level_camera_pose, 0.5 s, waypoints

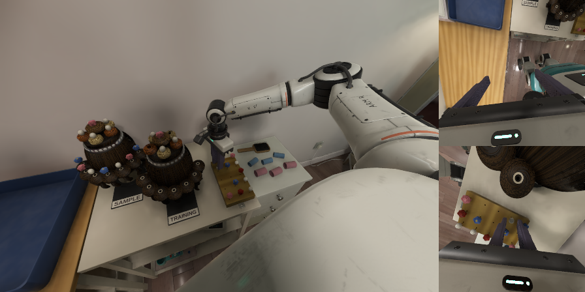R -7 513 404, 0 100 0, -60 0 80, 30. L -333 88 -140, 0 100 0, 83 0 56, 128. Base. Head -34 45. Camera 600, 0 71 71, 100 0 0
R498628351500600500440500580030 L417522215500600500583500556128 B500500500 E500500

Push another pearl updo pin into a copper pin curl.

R499633351500600500440500580030
